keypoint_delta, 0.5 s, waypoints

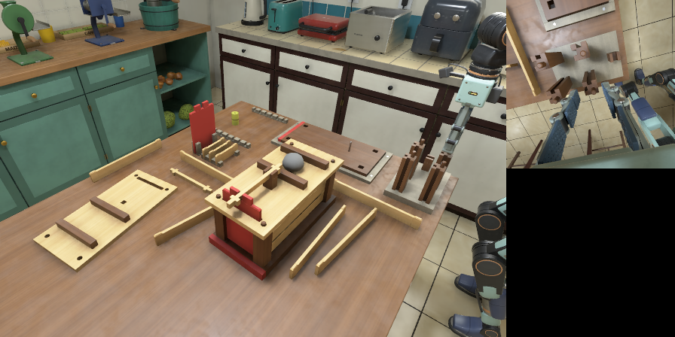R 542 448 727, 0 100 0, 62 0 78, 46. Base. Camera 625, 0 60 80, 100 0 0

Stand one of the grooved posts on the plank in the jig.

R501551500499499501500499501
